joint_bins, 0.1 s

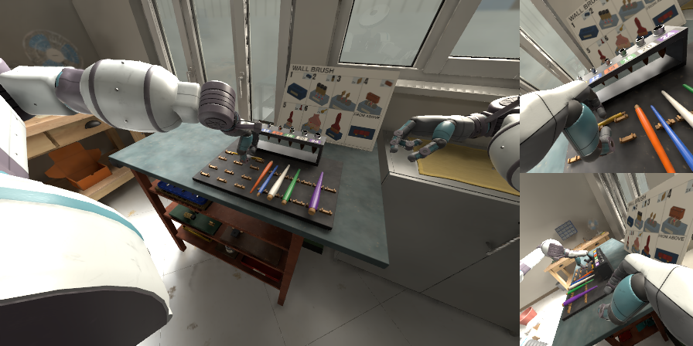R joints 119 3 -64 29 131 -108 -21, 817 76 122, -86 14 -50, 16 99 0, 13, tips 22 34 153, 23 81 155, 8 55 93. L joints 68 99 -33 137 55 -71 78, 572 459 32, 4 1 -100, -89 -46 -4, 10, tips 24 -37 133, 26 -80 135, 9 -54 93. Torso joints 270. Camera 240 61 388, 53 55 -64, 72 -69 0

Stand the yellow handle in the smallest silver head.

128 128 128 127 128 128 128 28 128 128 128 128 128 128 128 128 128 127 126 128 124 132 130 121 21 128 128 128 128 128 128 128 128 128 128
